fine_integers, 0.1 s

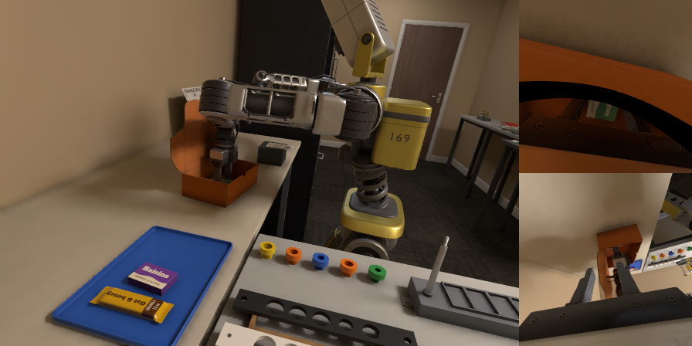R 480 -189 1057, 2 70 -71, -100 2 0, 39. L 448 28 877, 0 0 -100, -3 -100 0, 61. Base. Camera 7 909 1277, 31 -89 -34, -93 -36 9
48001,-18878,105736,-17427,17790,7130,3941,44814,2843,87707,-31403,403,11,6099,0,0,0

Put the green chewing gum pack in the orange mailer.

48023,-18897,105708,-17426,17789,7133,3941,44814,2843,88107,-31403,403,11,6597,-2,9,4
